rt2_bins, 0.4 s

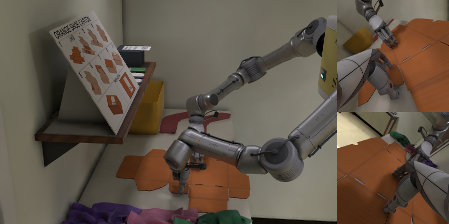R 548 -187 21, 0 0 -100, 7 100 0, 99, tips 9 -6 133, 25 109 136, 6 109 135, -11 109 131. L 621 25 12, -1 -10 -100, 6 99 -10, 36, tips 13 -15 126, 16 -87 127, 7 -47 80, -10 -44 71. Base. Camera 673 1338 803, 0 -94 -35, -100 -1 1

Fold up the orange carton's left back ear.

0 128 128 128 128 128 128 12 128 128 128 128 128 128 128 128 128 128 128 128 127 117 128 128 128 128 173 128 128 128 128 128 128 128 128 128 128 128 128 128 128 128
